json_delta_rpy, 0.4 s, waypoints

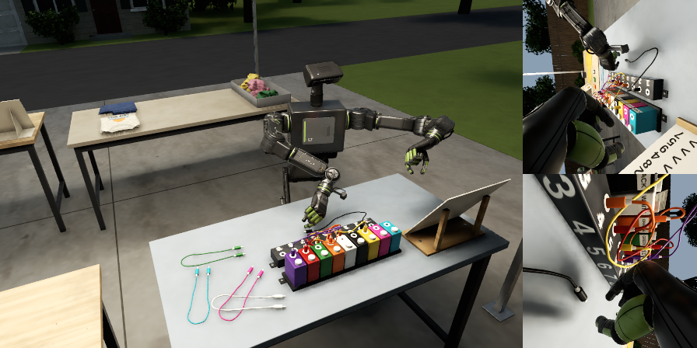R 601 -140 51, 3 -71 -70, 100 4 0, 13, tips 15 27 124, 15 67 125, 7 43 74, -10 40 66, -22 39 60. L 567 305 243, 70 -15 -70, 20 98 -1, 13, tips 15 -27 124, 15 -67 125, 6 -44 74, -10 -40 66, -22 -39 60. Base. Camera 1755 -350 935, -87 3 -49, 5 100 -4

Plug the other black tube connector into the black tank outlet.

{"right": {"position": {"x": 2.6, "y": 20.7, "z": 0.2}, "rotation": {"roll": 0.0, "pitch": 0.0, "yaw": 4.5}, "thumb": {"thumb_x": -0.2, "thumb_y": -0.7, "thumb_z": -0.3}, "index": {"index_x": -0.2, "index_y": -0.1, "index_z": 0.2}, "middle": {"middle_x": -0.1, "middle_y": -0.1, "middle_z": -0.2}, "ring": {"ring_x": -0.3, "ring_y": -0.1, "ring_z": -0.6}, "little": {"little_x": 0.4, "little_y": 0.1, "little_z": -0.7}}, "left": {"position": {"x": 0.2, "y": -0.5, "z": 0.0}, "thumb": {"thumb_x": 0.1, "thumb_y": -0.1, "thumb_z": 0.0}, "index": {"index_x": -0.5, "index_y": -0.4, "index_z": -0.2}, "middle": {"middle_x": -0.1, "middle_y": -0.4, "middle_z": -0.3}, "ring": {"ring_x": 0.0, "ring_y": 0.0, "ring_z": 0.1}, "little": {"little_x": 0.4, "little_y": -0.1, "little_z": -0.6}}, "base": {"forward": 0.0, "left": -0.1, "turn_left": 0.0}}
